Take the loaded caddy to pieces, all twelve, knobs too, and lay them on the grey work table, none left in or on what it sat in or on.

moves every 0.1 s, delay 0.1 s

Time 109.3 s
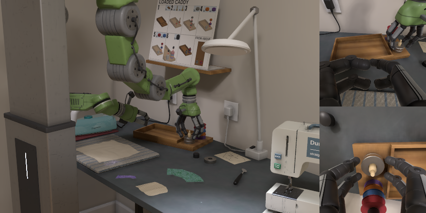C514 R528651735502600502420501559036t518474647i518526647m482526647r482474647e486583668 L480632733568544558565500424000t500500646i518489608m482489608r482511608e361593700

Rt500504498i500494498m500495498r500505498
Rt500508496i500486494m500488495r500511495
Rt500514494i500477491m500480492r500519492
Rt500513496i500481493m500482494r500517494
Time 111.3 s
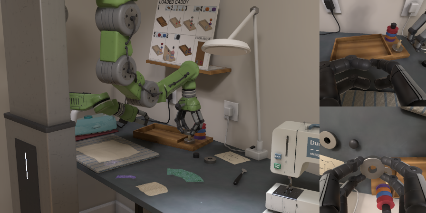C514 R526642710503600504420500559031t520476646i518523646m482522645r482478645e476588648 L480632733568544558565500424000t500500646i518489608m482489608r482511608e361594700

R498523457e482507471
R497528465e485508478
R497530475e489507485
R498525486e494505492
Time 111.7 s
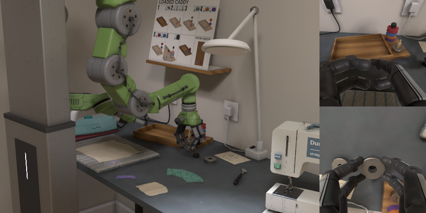C514 R525652696502600503420500559031t520476646i518523646m482522645r482478645e470591638 L480632733568544558565500424000t500500646i518489608m482489608r482511608e361593700

R499520494t499511497i501484495m501486496r501514496
R499512498t500504499i500494499m500495499r500505499
R500504500t500499500i500501500m500501500r500499500
Rt500499500i500501500m500501500r500499500
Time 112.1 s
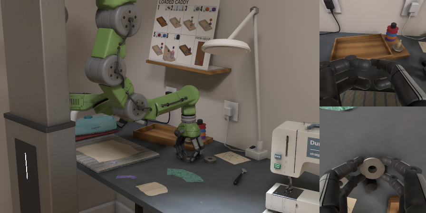C514 R525660693502600503420500559033t520475646i518525646m482523646r482477646e469592637 L480632733568544558565500424000t500500646i518489608m482489608r482511608e361594700

Rt500498500i500501500m500502500r500499500
Rt500498500i500502500m500502500r500498500
Rt500494500i500506500m500506500r500494500
Rt499494500i500508500m500507500r500492500
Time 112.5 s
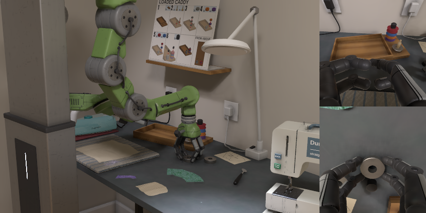C514 R525660693503600503420500559040t520472646i518528646m482527646r482473646e469592637 L480632733568544558565500424000t500500646i518489608m482489608r482511608e361594700

Ri500505500
hold
R499494500
R499485502
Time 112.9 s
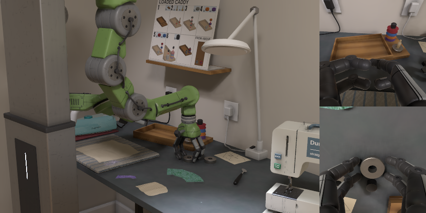C514 R525660693503600503420500559049t519468646i518532646m482532646r482467646e469592637 L480632733568544558565500424000t500500646i518489608m482489608r482511608e361594700

R500475508t500501500i500498500m500499500r500501500
R501468518t500506499i500490498m500491499r500509499
R502468530t500501500i500498500m500498500r500502500
R503474541t500507499i500490498m500490498r500510498
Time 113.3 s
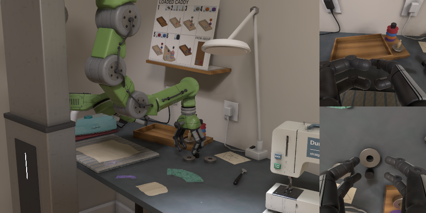C514 R525647701503600503420501559040t519471646i518527645m482527646r482472646e473589642 L480632733568544559565500424000t500500646i518489608m482489608r482511608e361594700

R503481546t500498501i500504501m500504501r500497501
R503485548
R502487548
R502488544
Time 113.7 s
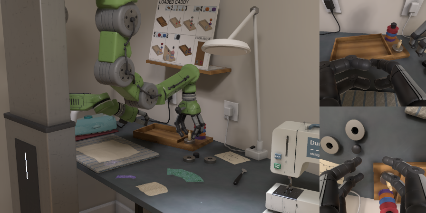C514 R527640722503600502420501559044t519470647i518530646m482530646r482470646e482584658 L480632733568544559565500424000t500500646i518489608m482489608r482511608e361594700

R502492537
R501498527
R501501516
R500501506
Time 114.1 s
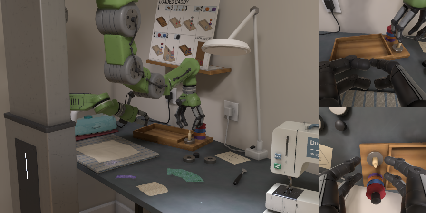C514 R528639735502600502420501559045t519469647i518531646m482531646r482469647e486579668 L480632733568544558565500424000t500500646i518489608m482489608r482511608e361593700

hold
hold
hold
hold
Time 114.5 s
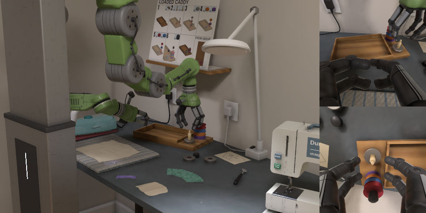C514 R528639735503600503420501559045t519469647i518531646m482531646r482469647e486579668 L480632733568544558565500424000t500500646i518489608m482489608r482511608e361593700

R500513499
R500526499
R500530499
R501527500t500503500i500498500m500497500r500503500
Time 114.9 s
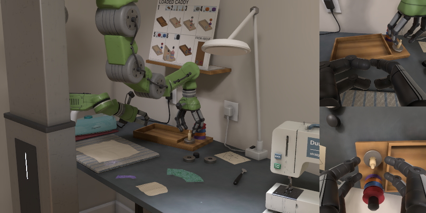C514 R528646735502600502420501559045t519469647i518531646m482531646r482469647e486582668 L480632733568544558565500424000t500500646i518489608m482489608r482511608e361593700

R500521499t500508500i500492500m500492500r500508500
R500514499t500512500i500488500m500488500r500512500
R499507498t500502500i500497500m500497500r500503500
Rt500504498i500493498m500493498r500506498
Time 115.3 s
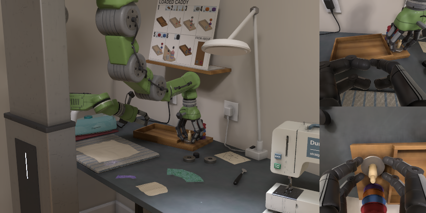C514 R528655735503600503420501559032t519476647i518525647m482525647r482476647e486583669 L480632733568544558565500424000t500500646i518489608m482489608r482511608e361593700

Rt500508496i500488495m500487495r500512495
Rt500509496i500487495m500486495r500514495
Ri500488496
Rt499508498
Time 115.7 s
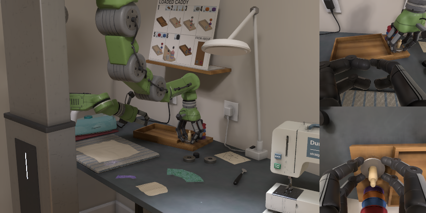C514 R528655735503600503420501559030t519477646i518523645m482523646r482477646e486583668 L480632733568544558565500424000t500500646i518489608m482489608r482511608e361593700

Rr500512496
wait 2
R497499497500501500500
R493499494500503500500
R489499491500505500500
R485500487500506500500
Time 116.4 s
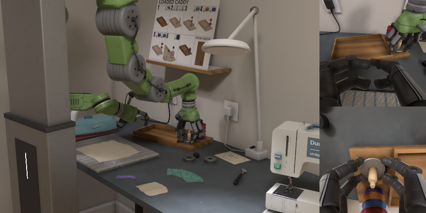C514 R526655733503600503422501563030t519477646i518523645m482523646r482477646e484585666 L480632733568544558565500424000t500500646i518489608m482489608r482511608e361593700

R482499484500507500500
R479499482500508500500t500509497i500487496m500486496r500513496
R478500482500509500500t500508497i500489497m500487496r500512496
R478500482500509500500
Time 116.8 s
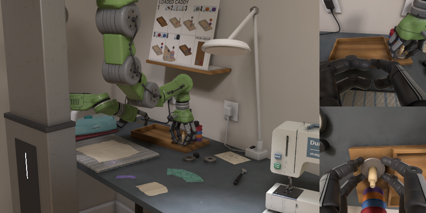C514 R518655727503600503429501570030t519477646i518523645m482523646r482477646e477589657 L480632733568544558565500424000t500500646i518489608m482489608r482511608e361593700

R481499484500508501500
R484500487499506501500
R488500490499505500500
R491499492500504500500
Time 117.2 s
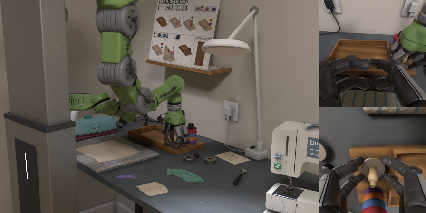C514 R510655721503600502437501578030t519477646i518523646m482523646r482477646e473591651 L480632733568544558565500424000t500500646i518489608m482489608r482511608e361593700

hold
R500495500
R502484501
R501472501i500487496m500486496r500513496
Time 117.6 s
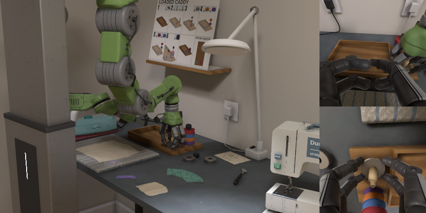C514 R509652720503600502439500579030t519477646i518523646m482523646r482477646e472591650 L480632733568544558565500424000t500500646i518489608m482489608r482511608e361594700

R500466500
R499466499t499510497i500485495m500484494r500516495
R499477499t499512496i500483494m500482493r500518494
Rt499513496i500482494m500480493r500519493
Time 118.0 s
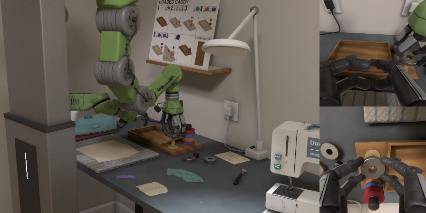C514 R509640720504600503439500579030t519477646i518523645m482523646r482477646e473588651 L480632733568544558565500424000t500500646i518489608m482489608r482511608e361593700

Rm500481493
hold
R501498497
R507494488
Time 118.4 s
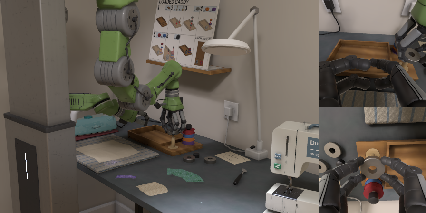C514 R510639720503600502439501579029t519477646i518523645m482523645r482477645e473588651 L480632733568544558565500424000t500500646i518489608m482489608r482511608e361594700

R514491476
R522499464
R527509457
R528515454499500500500
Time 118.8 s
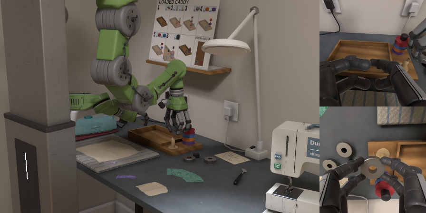C514 R518639706503600503439500579029t519477646i518523645m482523645r482477645e472589643 L480632733568544558565500424000t500500646i518489608m482489608r482511608e361593700

R528517454
R528518455e495502484
R527520457e496501488
R523524462
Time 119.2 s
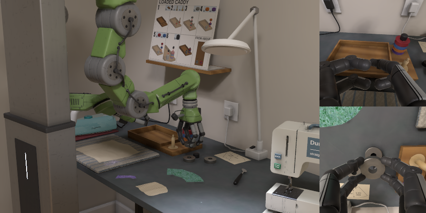C514 R531648686503600502439500579029t519477646i518523645m482523645r482477645e470590636 L480632733568544558565500424000t500500646i518489608m482489608r482511608e361593700

R518527469
R512524480
R506520491t500509497i500486496m500485495r500514495
R501513497t500503499i500495499m500495499r500505499
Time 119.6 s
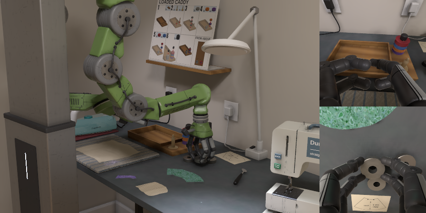C514 R536658677503600502439500579029t519477646i518523645m482523645r482477645e470592634 L480632733568544558565500424000t500500646i518489608m482489608r482511608e361593700

R500505499t500499500i500501500m500501500r500499500
R499500500t500499500i500501500m500501500r500499500
Rt500498500i500502500m500502500r500499500
Rt500498500i500502500m500502500r500498500
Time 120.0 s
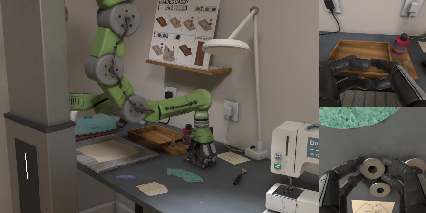C514 R537660677503600502439501579033t519475646i518525646m482525646r482475646e470593634 L480632733568544558565500424000t500500646i518489608m482489608r482511608e361593700

Rt500494500i500506500m500506500r500494500
Rt499493500i500507500m500507500r500492500
hold
hold
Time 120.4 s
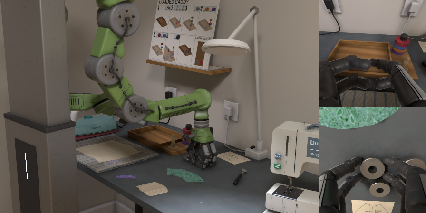C514 R536660677503600502439501579047t519468646i518531646m482531646r482468646e470593634 L480632733568544558565500424000t500500646i518489608m482489608r482511608e361593700

R499490501t500499501i500501501m500501501r500499501
R497479504t500502501i500498501m500498501r500502501
R493471512500497500500t500508500i500492500m500492500r500508500
R488468521500495501500t500509500i500492500m500492500r500509500
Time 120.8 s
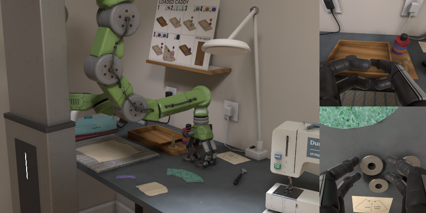C514 R535652680503600502438501578044t518470647i518530647m482530647r482469647e469591635 L480632733568544559565500424000t500500646i518489608m482489608r482511608e361593700

R483473531500494501500t500505499i500493499m500493499r500508499
R479479539499494501500t500501500i500499500m500499500r500501500
R477485543499494501500t500504500i500496500m500496500r500504500
R477488544500494501500t500506499i500492498m500492498r500508498
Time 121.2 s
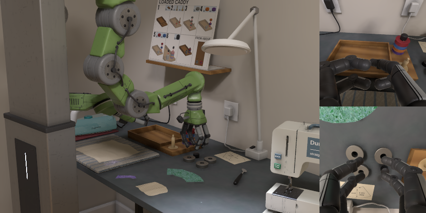C514 R527643696503600501431501572032t518476646i518524646m482524646r482476646e472589640 L480632733568544559565500424000t500500646i518489608m482489608r482511608e361593700

R477490543500494501500t500501500i500499500m500499500r500501500
R477490543500494502500t500502499i500497499m500497499r500503499
R478491540501493502500t500508498i500490497m500490497r500510497
R480493536501493501500t500501500i500498500m500498500r500502500
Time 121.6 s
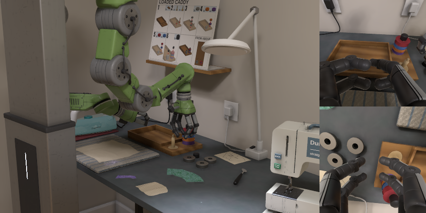C514 R517639714501600500424501565020t518482645i518518645m482518645r482482645e475586650 L480632733568544559565500424000t500500646i518489608m482489608r482511608e361593700

R484498529500494501500t500506499i500491498m500491498r500509498
R489501520500495501500t500495502i500506503m500506503r500494503
R494502509501497501500i500506502m500506502r500494502
hold
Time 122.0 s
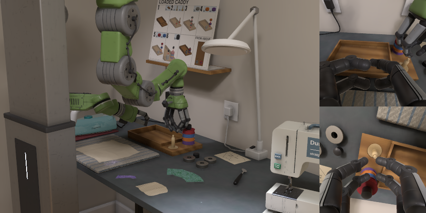C514 R512639724500600500420500560021t518481646i518518646m482518646r482482646e476585656 L480632733568544558565500424000t500500646i518489608m482489608r482511608e361593700

hold
hold
hold
hold
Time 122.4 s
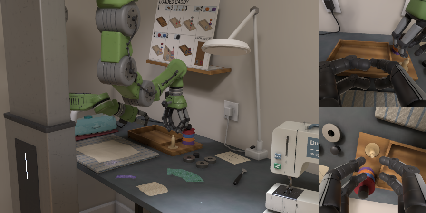C514 R512639724500600500420499560025t518479647i518521646m482521646r482479646e476585656 L480632733568544558565500424000t500500646i518489608m482489608r482511608e361593700

R500499499500508500500
R501499497500516500500
R502499497500518500500
R502499497500517500500
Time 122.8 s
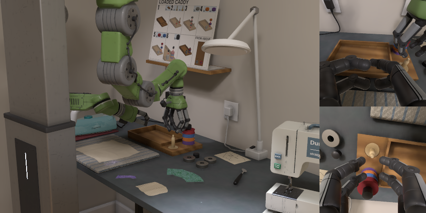C514 R513639723500600500432500573025t518479647i518521646m482521647r482479646e476586656 L480632733568544558565500424000t500500646i518489608m482489608r482511608e361593700

R501499498500511500500
hold
hold
R500514499
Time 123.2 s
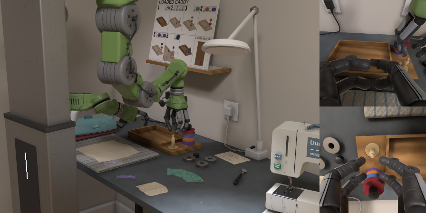C514 R513639723500600500440500580025t518479647i518521646m482521647r482479646e476586656 L480632733568544558565500424000t500500646i518489608m482489608r482511608e361593700

R500528499t500503500i500498500m500497500r500503500
R500527499t500505500i500495500m500495500r500505500
R499519499t500505500
R499510499t500505500i500495500m500495500r500505500
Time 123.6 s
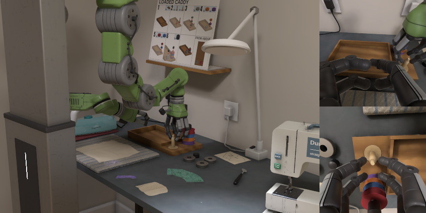C514 R513649723499600500440500580017t518483647i518517647m482517647r482483647e476589656 L480632733568544558565500424000t500500646i518489608m482489608r482511608e361593700

Rt500502499i500498499m500497499r500503499
Rt500507497i500490496m500490496r500510496
Rt500502499i500498499m500498499r500502499
Rt500507498i500490497m500491497r500509497
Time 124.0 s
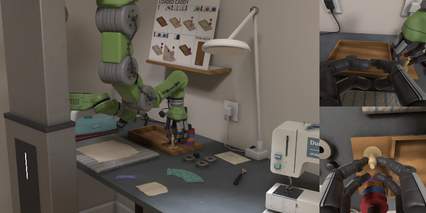C514 R513650723500600500440500580011t518486646i518514646m482510644r482490644e476589655 L480632733568544558565500424000t500500646i518489608m482489608r482511608e361593700

R500498500t500513495i500482493m500486494r500514494
R500493500t500516493i500478490m500483492r500517492
R500488499
R499486499t500513494i500481492m500489495r500511495
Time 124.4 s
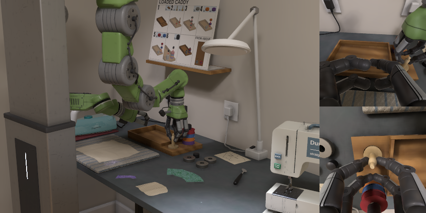C514 R513647723500600500439500580009t518488646i518513646m482506643r482494643e476589655 L480632733568544558565500424000t500500646i518489608m482489608r482511608e361593700

R499486499t500512495i500483493m500491496r500509496
R500491499t500510496i500485494m500493497r500507497
R500497499i500486495m500494498r500506498
Rt500509497i500488495m500495498r500505498
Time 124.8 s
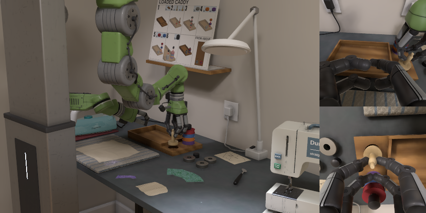C514 R513644723500600500440500580010t518488646i518513646m482506644r482494644e476588655 L480632733568544558565500424000t500500646i518489608m482489608r482511608e361593700

Rt500508497i500488496m500496498r500504498
R500499497t500506498i500491497m500498499r500502499
R500496486t500505498i500493498m500499500r500501500
R501494473t500504499i500494498m500501501r500499501
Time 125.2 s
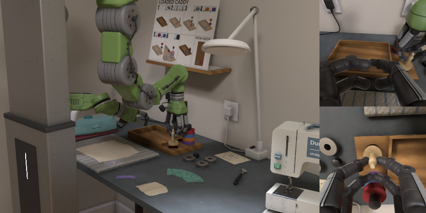C514 R513643719500600500439499580011t518487646i518514646m482507644r482493644e476588653 L480632733568544558565500424000t500500646i518489608m482489608r482511608e361593700

R503496462t500503499i500495498m500502501r500498501
R504499454i500496499m500503501r500497501e486501468 Le500501500
R504502451t500502499i500497499m500503501r500497501
R504506453i500498499m500503501r500497501
